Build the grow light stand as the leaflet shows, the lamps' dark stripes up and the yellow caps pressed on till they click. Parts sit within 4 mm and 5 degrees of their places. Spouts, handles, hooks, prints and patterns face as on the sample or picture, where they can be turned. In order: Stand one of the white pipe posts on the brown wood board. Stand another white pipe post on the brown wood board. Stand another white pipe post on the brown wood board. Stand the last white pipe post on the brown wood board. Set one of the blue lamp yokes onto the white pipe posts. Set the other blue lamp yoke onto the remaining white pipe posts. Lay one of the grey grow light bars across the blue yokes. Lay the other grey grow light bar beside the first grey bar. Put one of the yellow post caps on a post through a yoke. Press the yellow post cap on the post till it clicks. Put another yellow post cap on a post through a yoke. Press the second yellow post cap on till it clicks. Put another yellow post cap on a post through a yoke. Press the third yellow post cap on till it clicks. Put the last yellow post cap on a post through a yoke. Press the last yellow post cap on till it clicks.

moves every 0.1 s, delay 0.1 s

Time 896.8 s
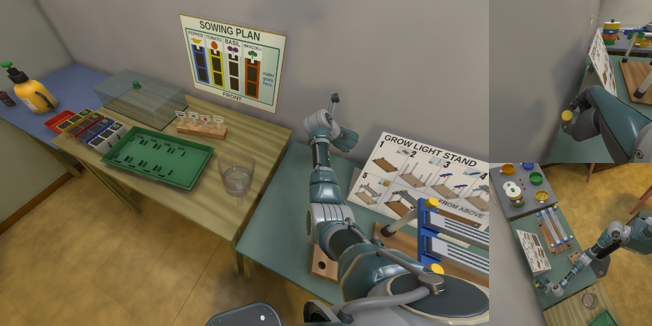C552 R597639395529579554588500453008t516531624i517564625m507545563r490543556l478542550e549617298 E485552

R506446499e506489511
R510447497500499500500
R514448495
R517450493500498499500
R520451490
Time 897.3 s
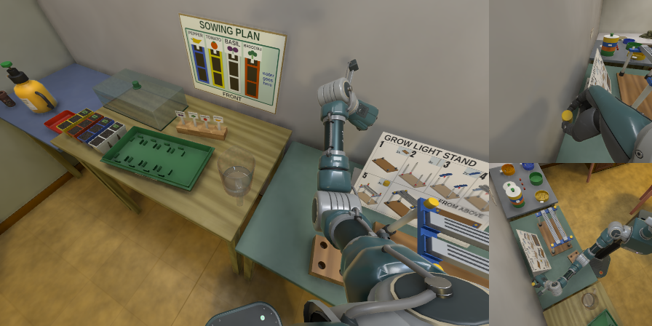C552 R603613393528579554589500455008t516531624i517564625m507545563r490543556l478542550e553611303 E485552

R523453488501499500500
R525455486501499500500
R526456484500498500500e522486505
R528458482500498499500
R529458481
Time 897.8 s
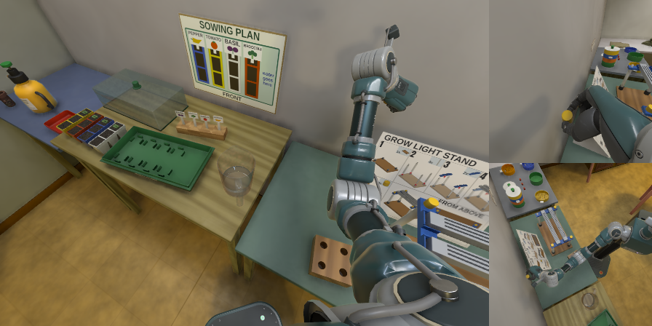C552 R616590386526579556590500457008t516531624i517564625m507545563r490543556l478542550e563605306 E485552

R529461479500499500500
R530462477500498500500
R531464475t503517495i501482494
R532465474500498499500
R532467472500498499500e527484495
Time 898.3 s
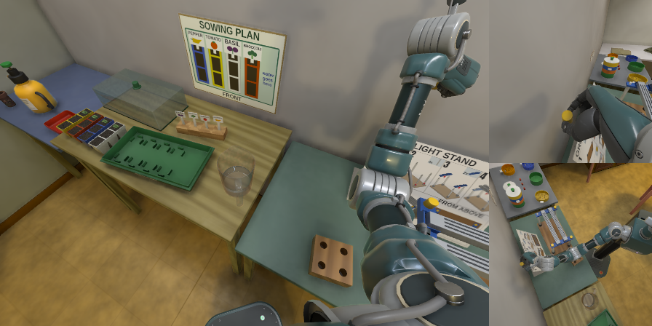C552 R632571375525579557592500460009t517531624i515564625m507545563r490543556l478542550e573597307 E485552

R532469470500498500500
R533471468501498500500
R533473467501498500500
R532475465500498499500
R532477463500498499500
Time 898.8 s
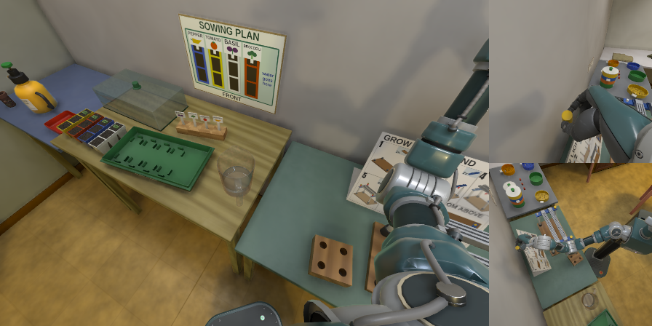C552 R648558359522578558593500464009t517531624i515564625m507545563r490543556l478542550e585590303 E485552

R531480462500498500500
R531482460500498500500
R530484458500498500500e522490485
R530486457500498499500
R529490456500498499500t501518494
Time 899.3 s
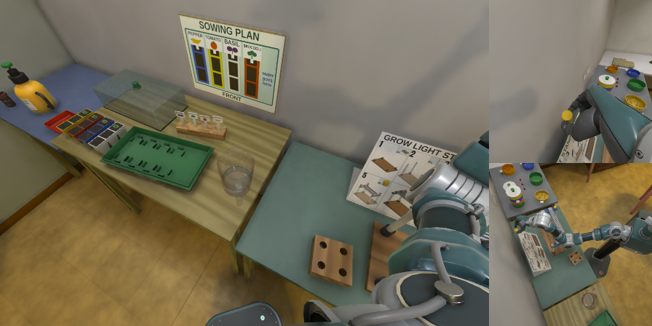C552 R664549339520578559595500468009t517531624i515564625m507545563r490543556l478542550e596584297 E485552

R527493455500498500500
R525496453500498500500
R525498452500497500500
R523502451
R522505451500498500500
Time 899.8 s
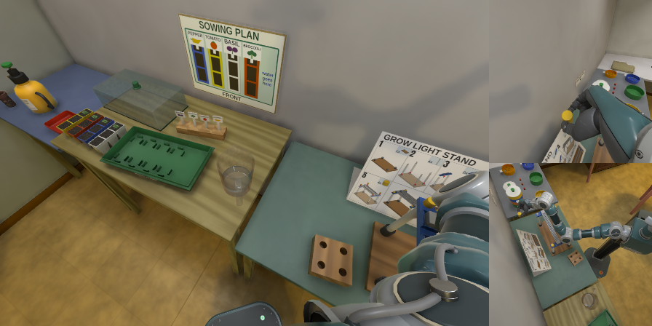C552 R678548316517578561596500473008t517531624i515564625m507545563r490543556l478542550e602581291 E485552

R519509451500497499500t500517494
R518512451
R516515451500498500500e507500488
R514518452500498500500
R512523453499498500500
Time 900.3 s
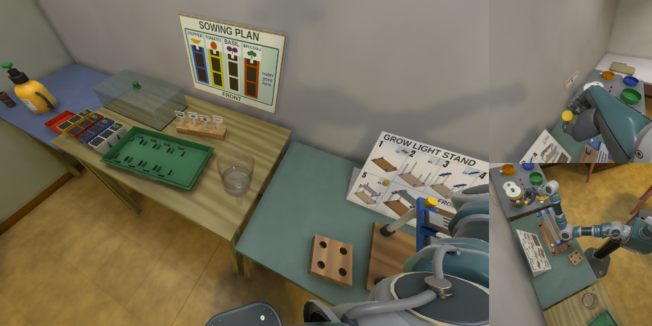C552 R687555291514577562598500478008t515531624i515564625m507545563r490543556l478542550e605581286 E485552

R510527455499498500500
R508530457499498500500
R506532459500498500500
R504536463500498500500
R502540467500498500500
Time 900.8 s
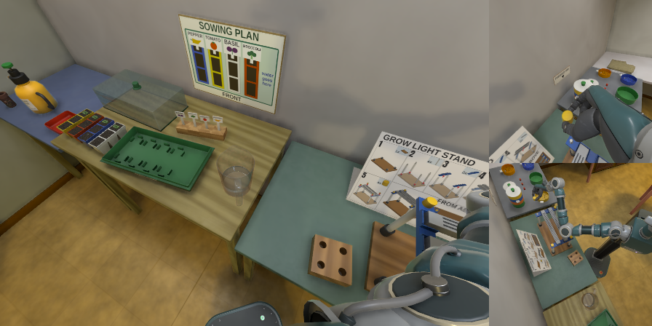C552 R691571270511577563598500482008t515531624i515564625m507545563r490543556l478542550e607581283 E485552

R501545473499498500500
R500547478499498500500
R499550487e494514499
R499551495500499500500e492517500
R500550505
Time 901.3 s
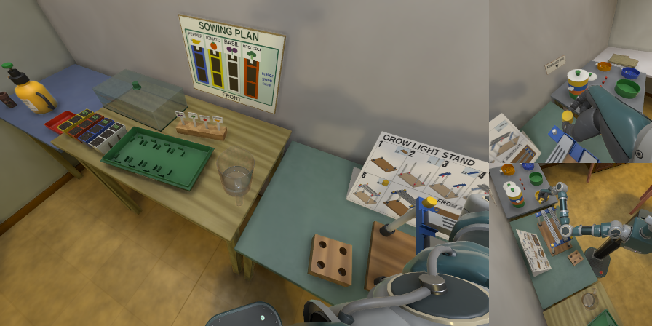C551 R692596261509577564599500486008t515531624i515564625m507545563r490543556l478542550e604587283 E485552

R500545512499499500500
R500535514
R500524512
R499512506
R499503502
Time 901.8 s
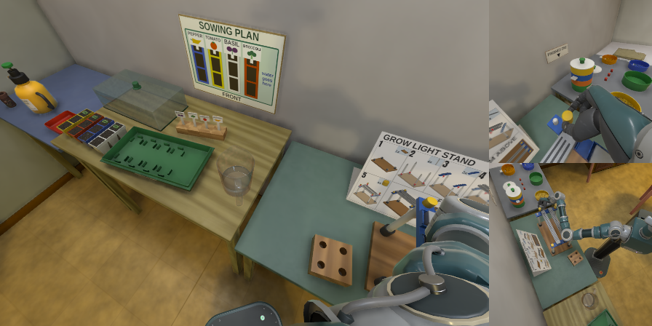C552 R692613267508577563599500487008t515531624i515564625m507545563r490543556l478542550e599592286 E485552

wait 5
R498499500
hold
hold
hold
R499501507
R500503515500500499500
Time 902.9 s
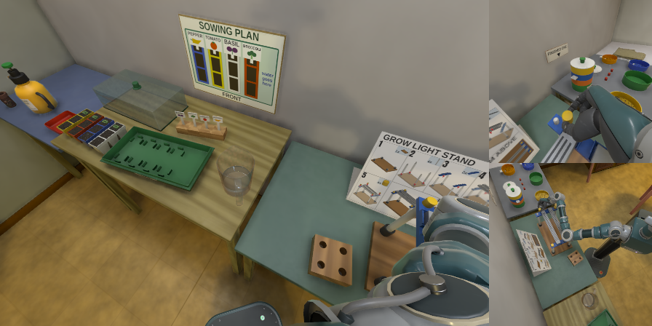C551 R692613268509577563599500487008t515531624i515564625m507545563r490543556l478542550e599593286 E485552

R501505520499500499500
R501505519
R500506513499500499500
R499507506
R499508501
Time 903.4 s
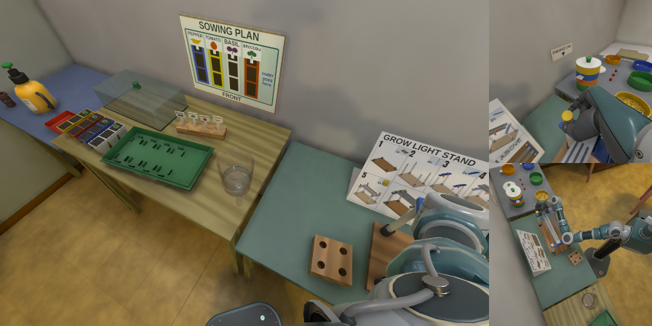C552 R693616275510578562599498487008t515531624i515564625m507545563r490543556l478542550e595595289 E485552

R499509500
R499508499
R499508499
hold
hold
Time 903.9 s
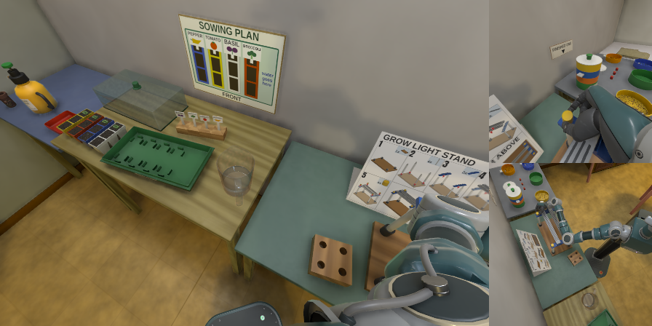C552 R693620275510578562599498487008t515531624i515564625m507545563r490543556l478542550e595596289 E485552

hold
Rt500513497i502486496
Rt500504499i501495499
R499500500t500499500i500501500
Rt501499500i500501500
Rt501499500i500502500
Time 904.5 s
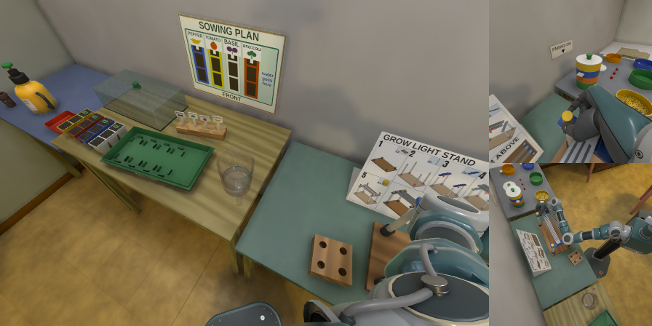C552 R693620275510578562599498487011t515529624i515566625m507545563r490543556l478542550e595596289 E485552

Rt500498500i500502500
Rt500495500i500504500m500500502r500499501l500499501
Rm500499506r500499502l501497503
Rr500498506l500499504
Rt500498500m500500506r500499504l501498504
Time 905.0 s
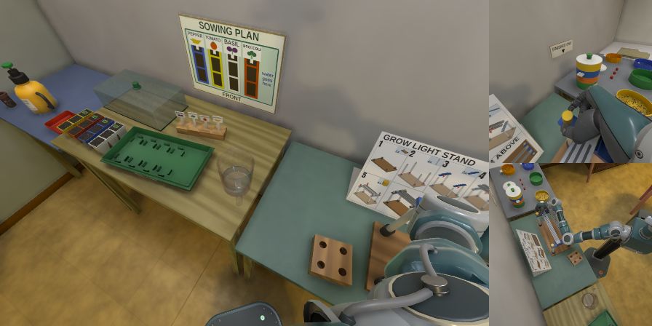C552 R693620275510578562599498487018t515524624i515570625m507544567r490542558l478540553e595596289 E485552

Rm499500506r500497504l501499505
Rr500499505
Rl500500503
R499498499m500500502r500501503
R499497499l500500501
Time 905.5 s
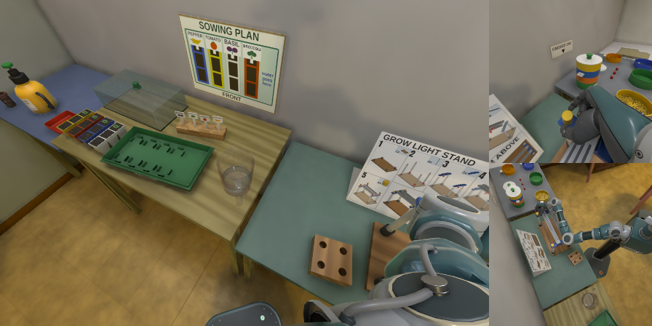C552 R693620275510578562599498487019t515523624i515571626m506543573r490540565l479539558e595596289 E485552

R499493499500500501500r500500501l500500501
R498489500
R499487500501500501500
R499488500501500502500
R499492500
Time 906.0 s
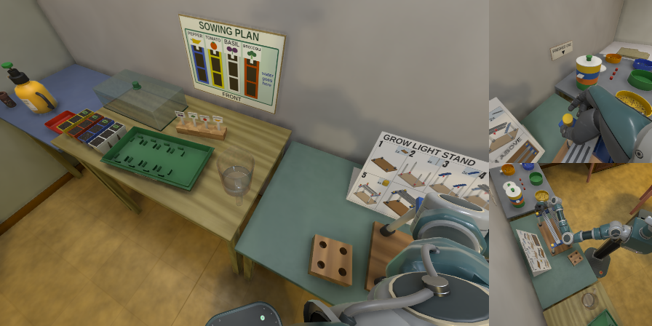C552 R693615275508578562599500487019t515523624i515571626m506543574r490540566l478539559e596594289 E485552

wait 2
Rt500502500i500497500
Rt500505500i500494500
hold
Rt500504500i500494500
Rt500504500i500494500
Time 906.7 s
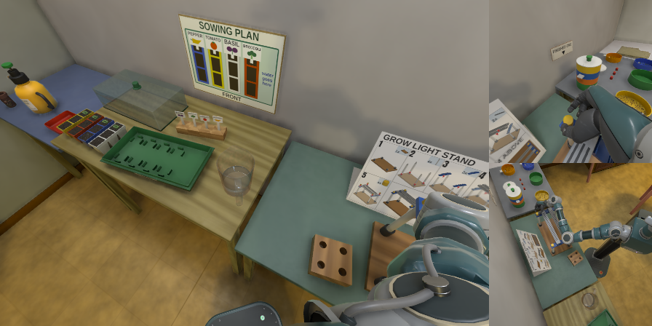C552 R693615275507578562599501487012t515528624i515566626m506543574r490540566l478539559e596594289 E485552

Rt500504500i501494500
Rt500504500i501494500
Rt500504500i501494500
Rt499504500i500494500
Rt499504500i500494500
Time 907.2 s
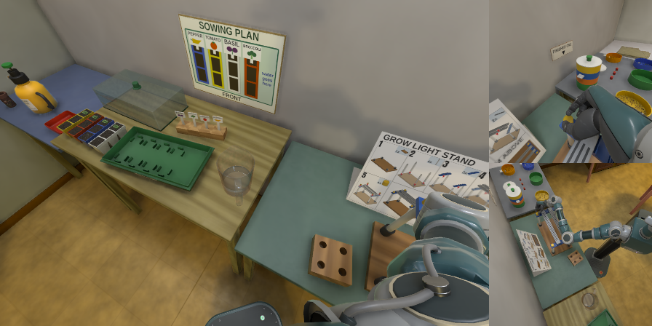C552 R693615276507578562599501487002t515533624i516557626m506543574r490540566l478539559e596594289 E485552

Rt500504500i501495499
Rt500504500
R499500499t500505500i500498500
R499504499t500505500
R499509499
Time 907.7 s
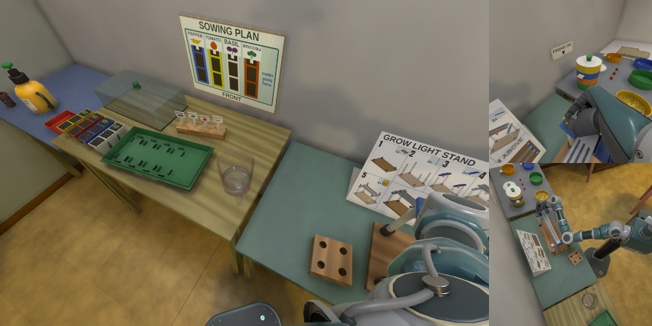C552 R693615275507578562599501487000t515539625i517552626m506543574r490540566l478539559e596594289 E485552

R499513499t501506498i501493498m500500499
R498517499t501510497i502490497m500500497r500501498l501501498
R499523500t501511496i502490496r500500497
R499526502t500513495i501490496m500500497l501500497
R499526503t500514495i501489496m500500497r500500497l500500498
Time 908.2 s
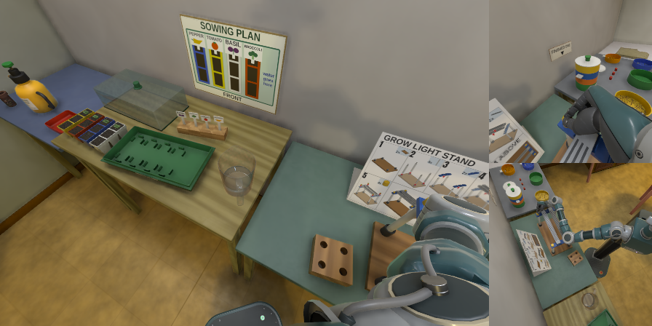C551 R696617274510577563599498486000t517538625i519549625m506543572r490540564l479540558e599595288 E485552

R498526505t499516494i500488495m500500497r500500497l500500498
Rt500517494i501487495m500500497r500500497l500500498
Rt500518493i502486494m500500497r500500497l500501498
Rt500520493i502487494m500500497l500501498
R497522506t499521492i502486494m500500497r500501498l500501498
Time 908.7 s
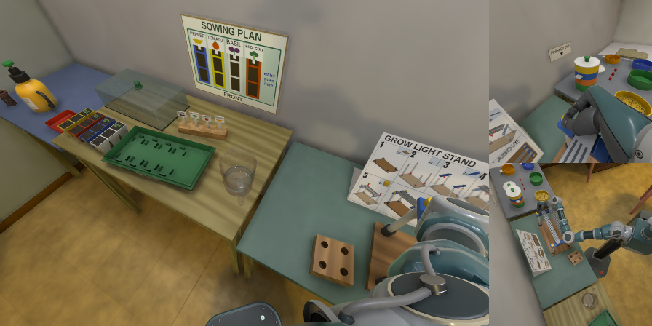C551 R696617274510577563599498486000t518536625i518545624m506544567r490540560l479540554e600595288 E485552

R497514507t499524491i502488494l500501498
R497501507t496516496i499498499m500501498
R497488506t498526491i502486493m500501500r499501499
R496476499t499521493i502488495r499501500
R494467487501500499500t500499499i500505501m500499504r500500502l500500501
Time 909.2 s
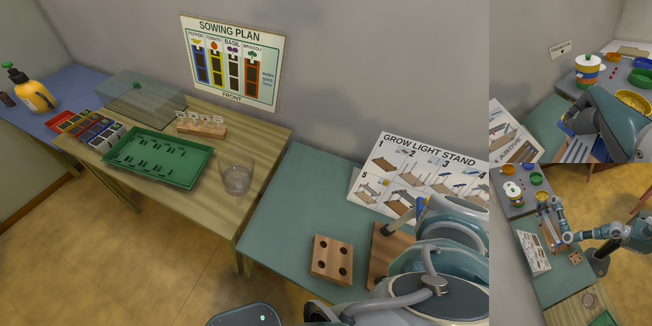C552 R694615275507578562599501487000t516540625i517549625m506544564r490541558l478541552e597593288 E485552

R492467475503500499500t500475501i498533503m500500506r500499504l501498505
R493469468505499499500t500469500i497536501m500500506r500498505l501498507
R494471465505499499500t499470499i498534499m500500506r500497504
R495473465505499499500i500517496m500499504r500499503
R495477470505499499500r500500502
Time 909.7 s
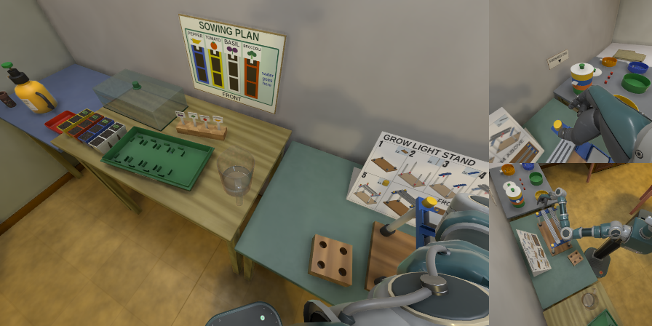C552 R691599262508574567599500487040t515509625i514584626m506544572r490539563l479539559e605586283 E485552

R495482478505500500500t500497500m500500501l500500501
R496489487503500500500i500501500r500501501
Rr500501501
hold
R499500501
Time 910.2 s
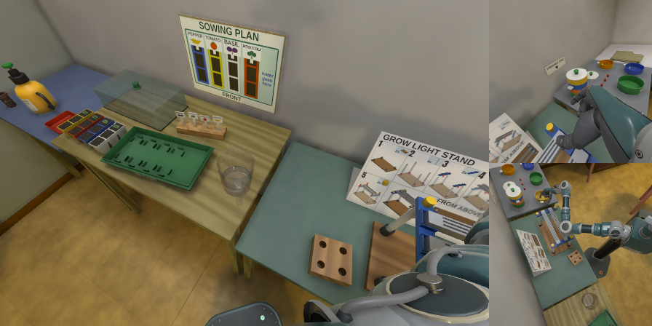C551 R690592254508570571599500488047t515504625i515589625m506543574r490540565l479539560e609581280 E485552

hold
hold
hold
hold
hold
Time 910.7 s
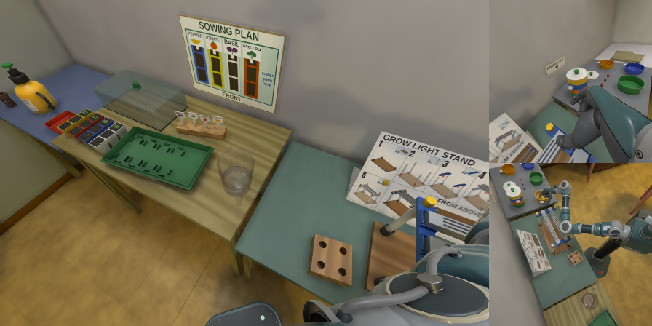C551 R690593254508570571599500488047t515504625i515589625m506543574r490540566l479539560e609581279 E485552

hold
hold
hold
hold
hold
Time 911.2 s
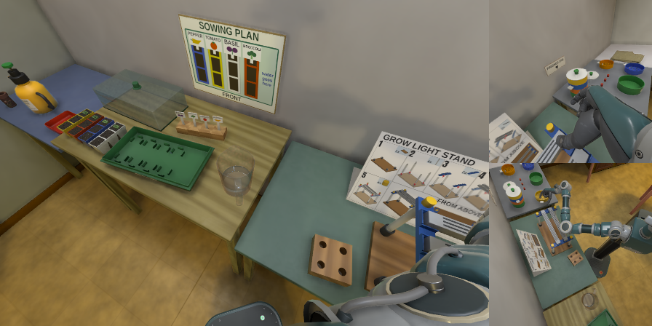C551 R690593254508570571599500488047t515504625i515589625m506543574r490540566l479539560e609581279 E485552

done
